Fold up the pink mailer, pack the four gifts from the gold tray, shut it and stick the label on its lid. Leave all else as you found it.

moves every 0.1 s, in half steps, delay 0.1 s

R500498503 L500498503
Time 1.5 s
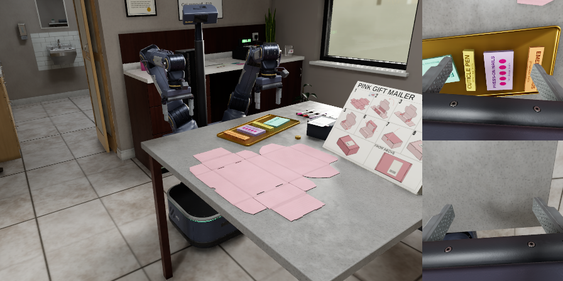C522 R462604581500600500416500446110e426546650 L560599596500600500416500446110e556555673

R500496503 L500496503
R500490503e502492499 L500490503e500492500
R501480502e502482499 L500482503e500482500
R501472502e502472499 L500472503e500472500
R501464502e499464498 L501464502e502464499
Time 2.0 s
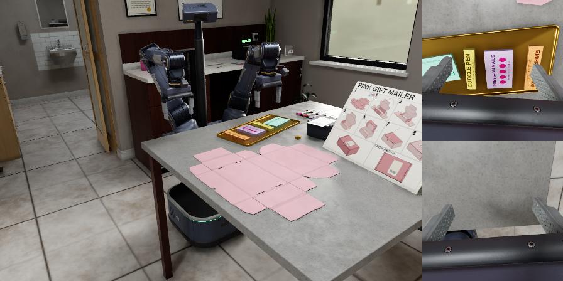C522 R462602581500600500416500446110e426544650 L560597596500600500416500446110e556554673

R500456503e499456498 L501454502e502458499
R500448503e500454500 L500448503e500456497
R500442503e502456499 L500442503e497458497
R500446503e502456499 L500448503e497458497
R500454503e502456499 L500454503e499458498
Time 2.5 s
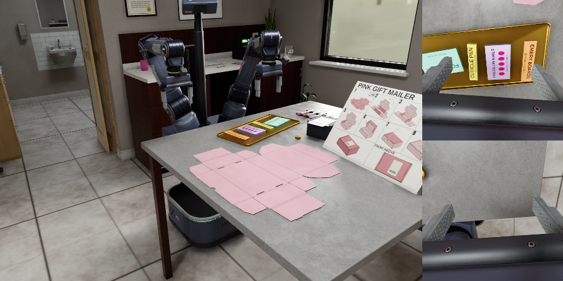C522 R462589581500600500416500446110e426534650 L560584596500600500416500446110e556543673

R500458503e502458499 L500458503e500458500
R501454502e500456497 L501454502e502458499
R501454502e499456498 L501454502e502456499
R500456503e500454500 L500456503e500454500
R500456503e500456500 L500456503e500456500
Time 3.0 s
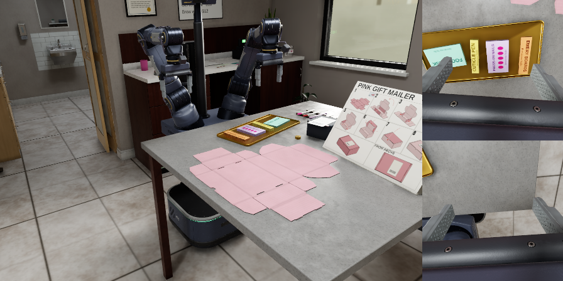C522 R462578581500600500416500446110e426523650 L560573596500600500416500446110e556532673

R500456503e502456499 L500456503e500458500
R503452503e502456499 L500454503e500456500
R500456503e502456499 L500456503e500456500
R500454503e500456500 L500454503e500458500
R500456503e500456500 L501456502e502458499
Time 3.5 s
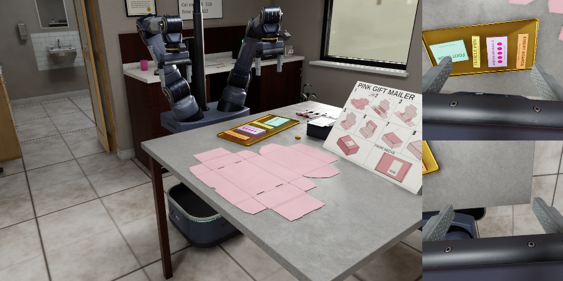C522 R462567581500600500416500446110e426511650 L560562596500600500416500446110e556521673

R500454503e500456500 L501454502e502456499
R500452503e502454499 L501452504e500454500
R500454503e502456499 L501454504e500454500
R500456503e502456499 L500456503e500456500
R503456503e500456497 L500458503e502458499
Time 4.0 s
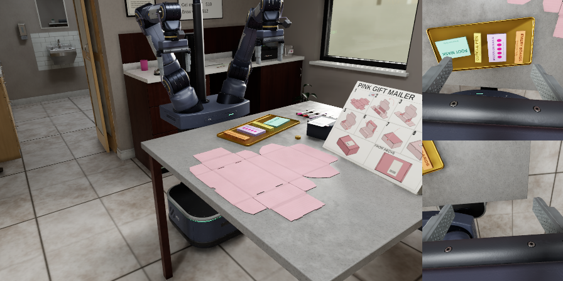C522 R462555581500600500416500446110e426500650 L560550596500600500416500446110e556509673

R501454502e500456497 L500454503e500458500
R500456503e500456500 L500454503e500458500
R500456503e500456500 L500456503e499458498
R501452504e500456500 L500454503e499456498
R501454504e502456499 L501456504e500458500
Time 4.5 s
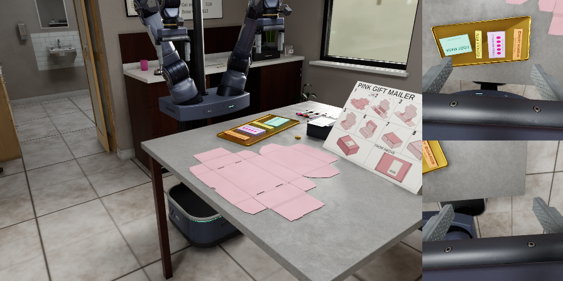C522 R462544581500600500416500446110e426488650 L560539596500600500416500446110e556498673

R500456503e500456500 L500456503e502456499
R500460503e500456497 L500458503e502456499
R500462503e500456500 L500462503e501454502
R500472503e502462499 L501472504e501462502
R500480503e502476499 L503482503e501476502
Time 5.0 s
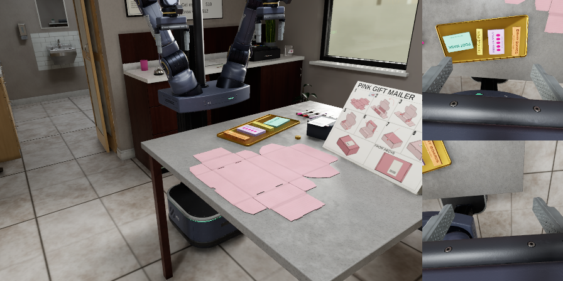C522 R462534581500600500416500446110e426477650 L560529596500600500416500446110e556486673

L501490502
hold
hold
hold
hold
B499498502
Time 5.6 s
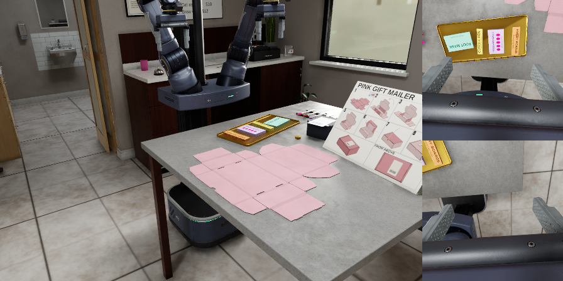C522 R462532581500600500416500446110e426474650 L560527596500600500416500446110e556483673

B496494506
B492489511
B488484516
B485479521
B482475526
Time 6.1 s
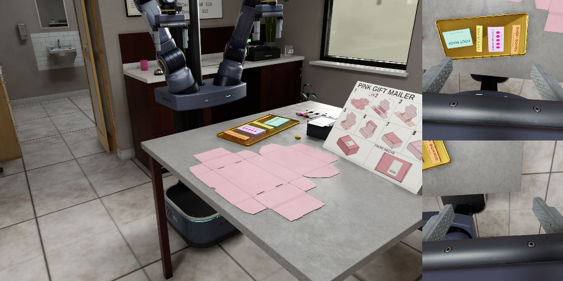C522 R460532580500600500418500443110e422474649 L558527599500600500418500443110e552483675

B478470531
B476465535
L498498504 B473460539
B470457543
R498498501 B468454547
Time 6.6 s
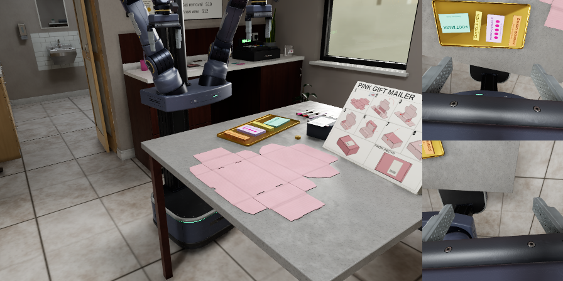C522 R454532578500600500425500433110e409474642 L549527609500600500425500433110e535483683

B466449551
B464445554
B462444555
B461442558
B459439561
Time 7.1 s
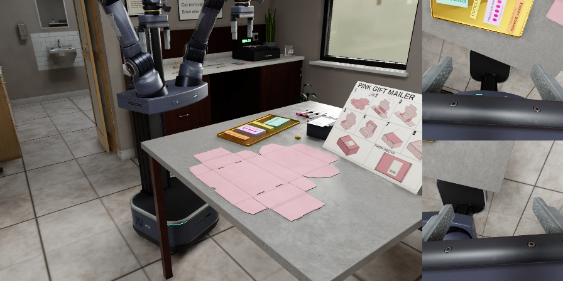C522 R445532573500600500439500421110e389474628 L532527621500600500439500421110e506483692

B459438562
B458436563
B457435565
B458435564
B457435565
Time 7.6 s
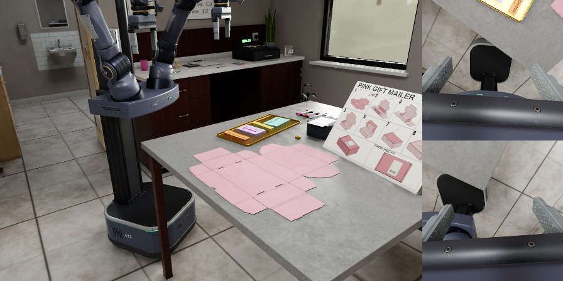C522 R435532566500600500459500409110e369474607 L510527632500600500459500409110e469483694

B457435564
B458436563
B459438561
B460440559
B461442558
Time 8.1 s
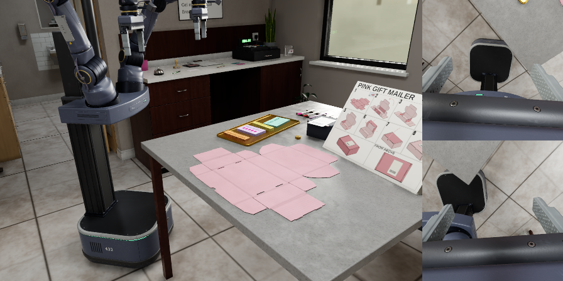C522 R428532556500600500480500402110e354474581 L486527637500600500480500402110e431483689

B463444556
B465448552
B466449550
B469454546
B471458542
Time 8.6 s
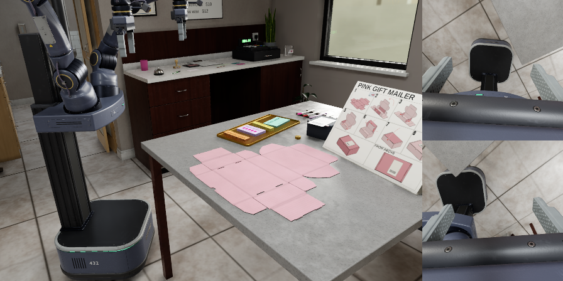C522 R424532546500600500499500400110e346474556 L465527637500600500499500400110e401483677

B474463537
B477467533
B481472529
B483476525
B487481519
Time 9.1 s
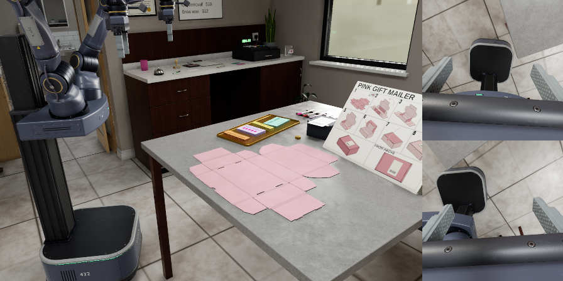C522 R422532540500600500512500401110e344474539 L452527635500600500512500401110e382483666

B489485515
B493491510
hold
B500497501
B501493502
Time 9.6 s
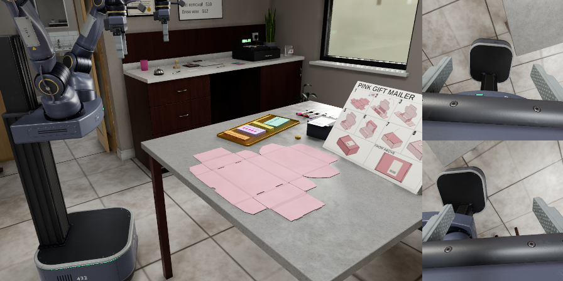C522 R422532538500600500515500401110e344474533 L447527634500600500515500401110e375483662

B502486504
B502480506
B503474507
B504469509
B505463510
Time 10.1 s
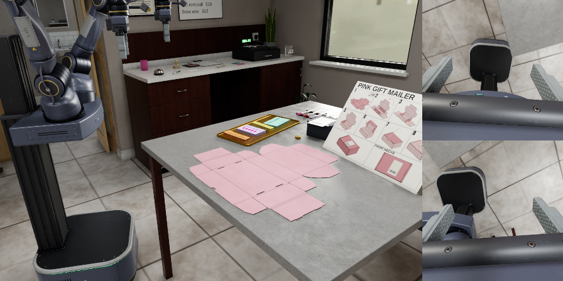C522 R425532531500600500517500401110e347474526 L449527628500600500517500401110e377483655

B505458512
B506453513
B507449515
B508444516
B508440517
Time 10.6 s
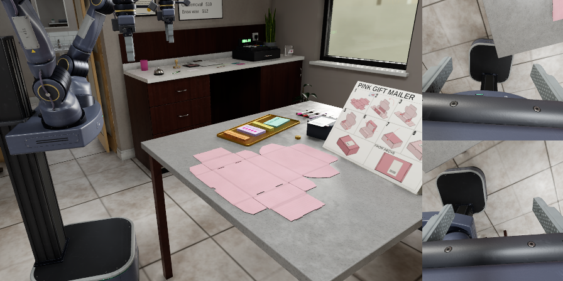C522 R436532514500600500522500402110e357474506 L455527612500600500522500402110e381483636

B508436518
B509433519
B509431520
B510427521
B510427521
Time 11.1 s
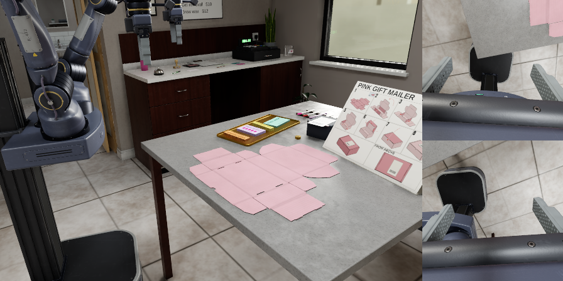C522 R452532489500600500528500404110e374474476 L465527588500600500528500404110e389483608

B511423522
B510422522
B510422522
B510423522
B511424522
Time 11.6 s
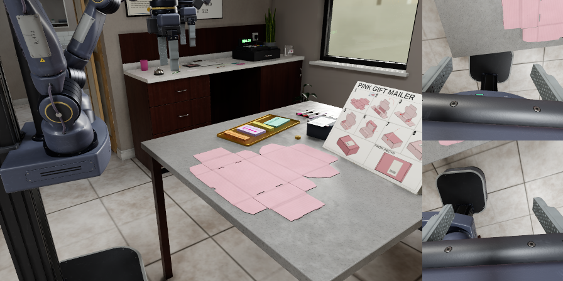C522 R474532461500600500536500407110e396474443 L479527561500600500536500407110e401483576

B511423522
B510425521
B510425521
B510429520
B510432520
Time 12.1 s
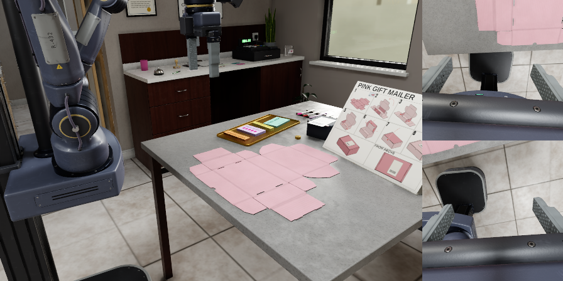C522 R497532436500600500543500410110e420474412 L494527535500600500543500410110e416483544

B509434519
B508438518
B507442516
B507445516
B507449515
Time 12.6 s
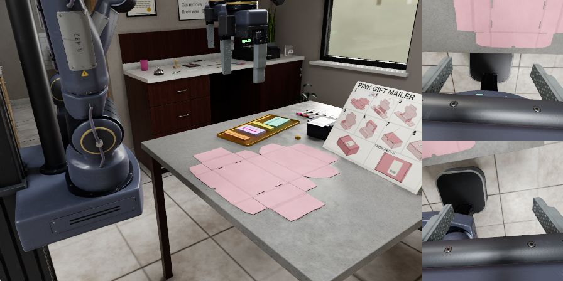C522 R517532417500600500549500413110e443474387 L508527516500600500549500413110e429483519

B506454513
B505460511
B504466510
B504471509
B503476507
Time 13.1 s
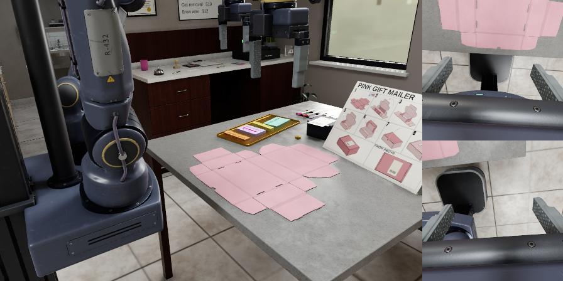C522 R531532404500600500552500415110e460474371 L518527503500600500552500415110e440483502

B502482505
B501488503
hold
hold
hold
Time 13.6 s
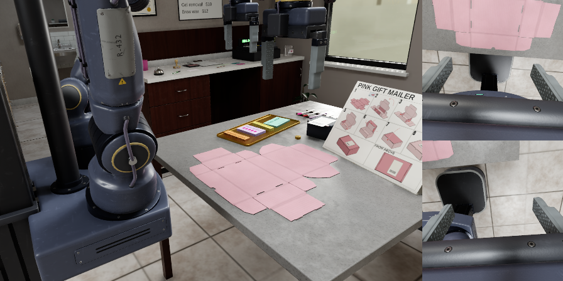C522 R536532400500600500553500415110e466474365 L521527499500600500553500415110e444483496

hold
hold
hold
hold
hold
R516540531500500500460 L495542528500500500460
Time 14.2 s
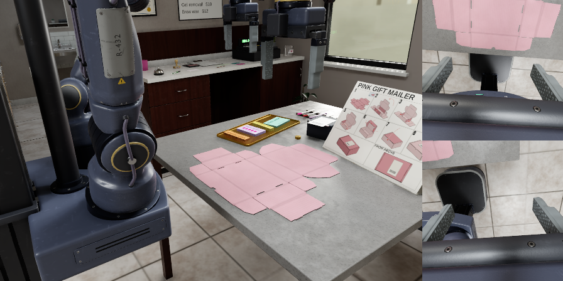C522 R536532401500600500553500415110e466474365 L521527499500600500553500415110e444483496

R537580563500500500460 L494586558500500500460
R549604582500500500460 L494612576500500500460
R549604582 L492612575
R545604577502500499460 L491610570
R545602577502498499460 L491608570
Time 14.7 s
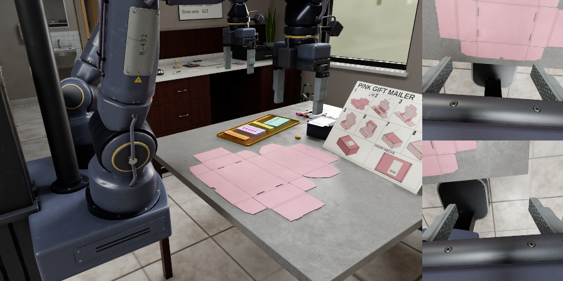C522 R545551415499600500553500415092e481475373 L521547512500600500553500415110e443484503

R548602578500498497460 L491608570
R549602579500500497460 L493610572500498500460
R548602578502500499460 L494608570500498500460
R549602579502500499466 L493608572500500500460
R549600576 L493606569502500499460
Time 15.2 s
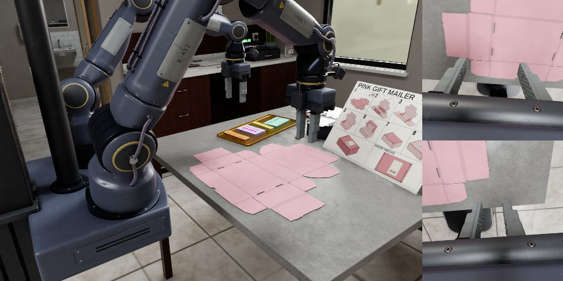C522 R557578435499600500554500416020e503484390 L519576531499600500554500416064e448492512

R548600578 L493606569502500499460
R548604578 L491608570500500497464
R549602576 L494608570
R548602575 L497608565
R545602572 L501604557
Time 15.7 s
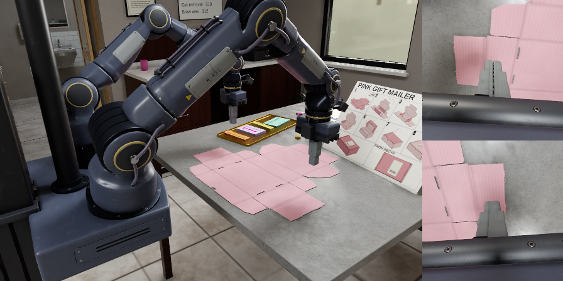C522 R570604454499600500554500416000e521504409 L518604549500600500554500416000e454506523

R535590557 L505592540
R525576542 L512578524
R518566527 L519564507
R512564521 L520558502
R508540512 L513538500
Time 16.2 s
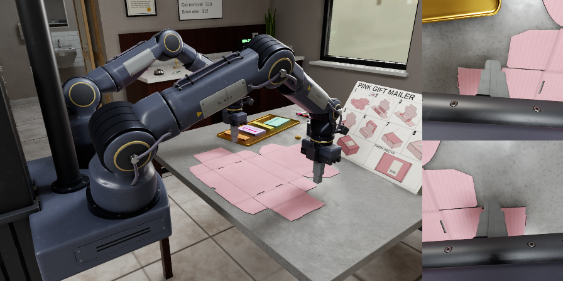C522 R578627468500600500554500416000e529526423 L521627558500600500554500416000e461525529

hold
hold
hold
L499498498
hold
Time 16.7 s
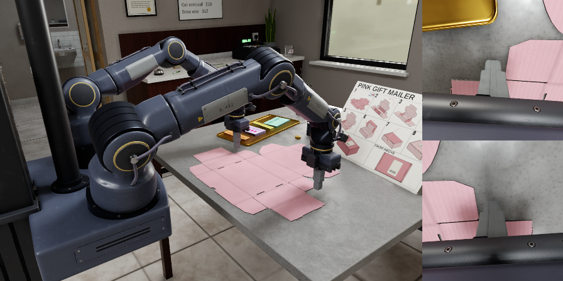C522 R580632470500600500554500416000e530531425 L523632558501600500554500416000e463529529

R497498500
L497496497
hold
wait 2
R496506501 L499508498
R494514502500498500500 L500516497
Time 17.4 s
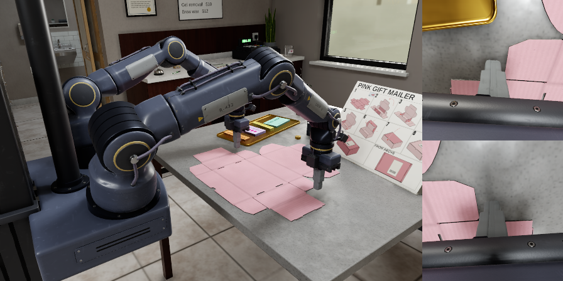C522 R579632470500600500554500416000e529531425 L523632558501600500554500416000e463529529

R494520502 L499520496501498502500
R497520503 L499518496
L499512496
hold
hold
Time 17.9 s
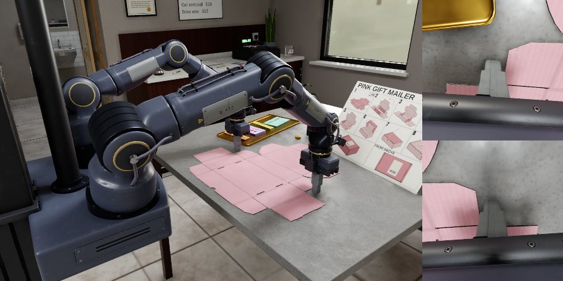C522 R579636471500600500555500416000e530534426 L523636557500600501555501416000e465532529

R494502505 L502502493
R491500511 L507500486
R487500516500500500500 L509500482
R489498515 L507500484
R491492511 L504494489
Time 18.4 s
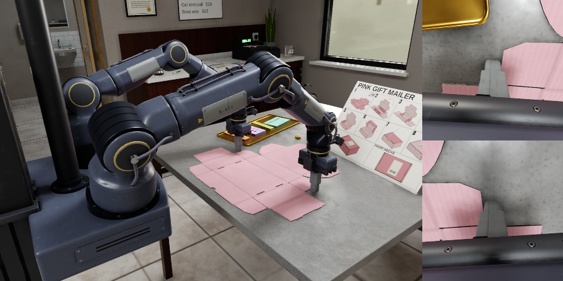C522 R578635472500600499554499416000e529534427 L524636556500600501555501416000e465532528

R495486504 L502486493
R495476504 L504476492499500498500
R494472505 L502470490
R489466509 L505466488
R488462513 L507462484
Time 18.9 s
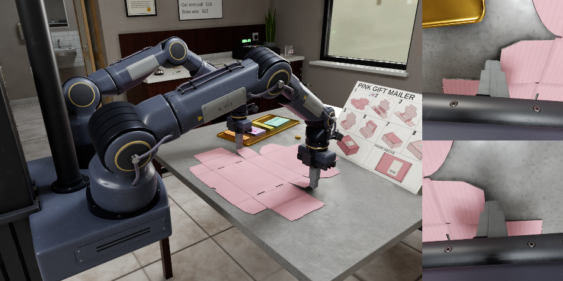C522 R577631473500600499554499416000e528531428 L524631555500600501555501416000e465529527

R484460519 L512462480
R484464521 L513464476
R484472521 L512472477
R489482515 L509482482
R504496492510500505500 L492498506490500495500
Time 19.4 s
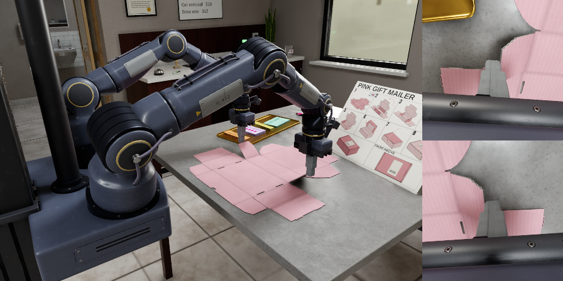C522 R575623477500600499554499416000e526526429 L527623551500600501555501416000e465524524

R518510466515500508500 L476510531485500492500
R525526458516500510500 L471526540482500489500
R518536469516500510500 L479536528484500487500
R505542488518500511500 L492542509484500487500
R494536505516500510500 L504536492485500489500
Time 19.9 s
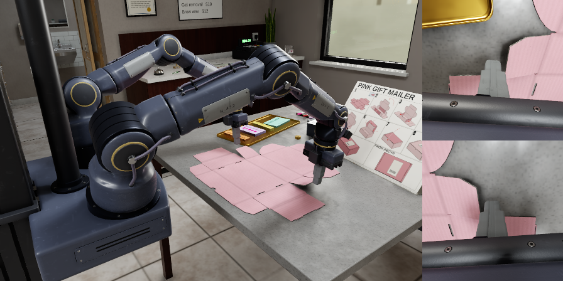C522 R579629470493599511554513417000e531530420 L523629558508599488554486417000e459528533

R491524508511500507500 L505522490489500493500
L500508494
hold
hold
hold
hold
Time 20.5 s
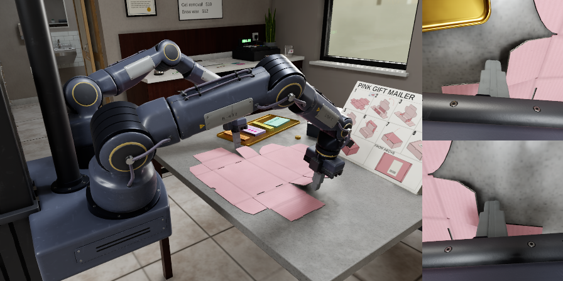C522 R578633472489598517553521418000e533535417 L524633556511598482553479418000e458533536

R494504508 L505500490
R490508513 L509502482
R491506511 L509500482
L505492488
L508476485
L510462478
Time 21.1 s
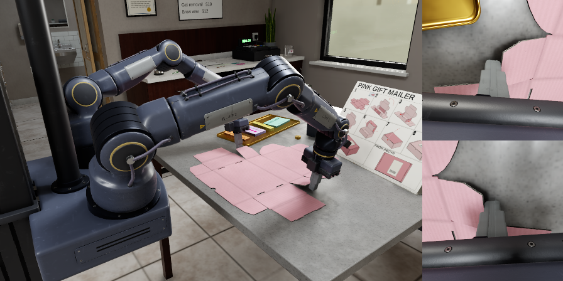C522 R577634474489598517553520418000e533535419 L525633554511598482553479418000e459533535

R497500500 L515458471
L520462465
L527470454
L532476444
L535486439
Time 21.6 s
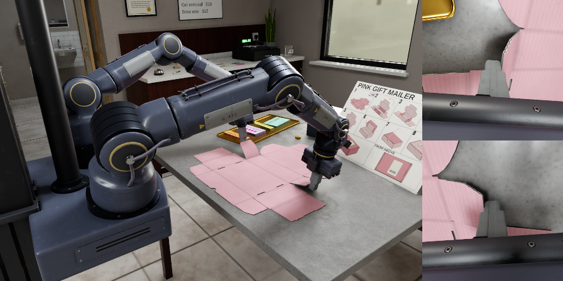C522 R577634474489598517553520418000e533536419 L530624547511598482553479418000e460527531

L538496436
L535516442
L531530450
L521540463
L513540476
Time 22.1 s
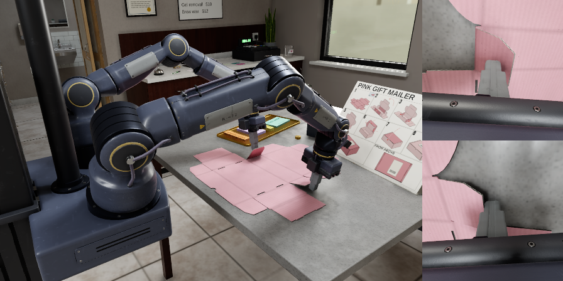C522 R577634474489598517553521418000e533536419 L539626532511598482554479418000e467528523

L505538488
L500530494
R497494503 L499516498
R494488505
R490474513 L497506500
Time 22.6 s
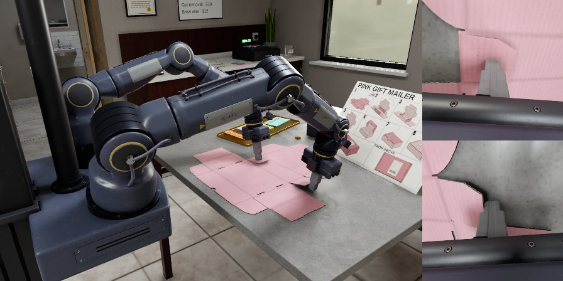C522 R577634474489598517553521418000e533536419 L541633529511598482553479418000e470534522

R486460520
R479456528
R476460533
R469470544
R463476552e488494526
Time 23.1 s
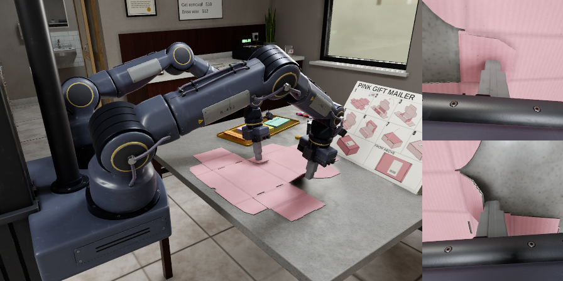C522 R574625478489598517553520418000e531530421 L541633529511598482553479418000e470534522

R458486559
R458496559
R461514556
R468530548
R476540536
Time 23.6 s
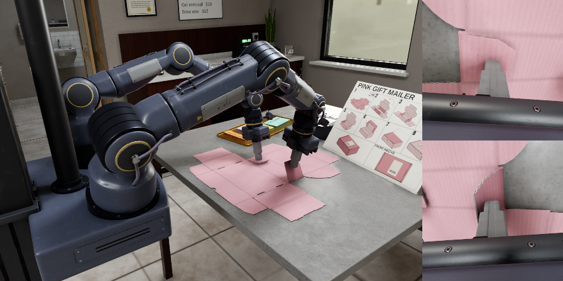C522 R564624493489598517553520418000e527529429 L541633529511598482553479418000e470534522

R484542524
R491536511
R493530504 L496506498
R488516495 L489506493
R477506485 L477506485
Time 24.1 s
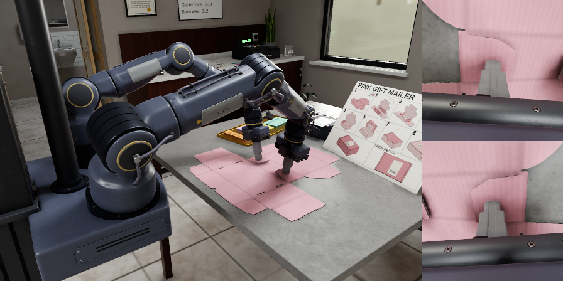C522 R561633499489598517553521418000e526536434 L541633529511598482553479418000e470534522

R458506472 L458506472
R446506464 L443506464
R438506461 L437506459
R439506460 L439506460
R450506466 L450506466
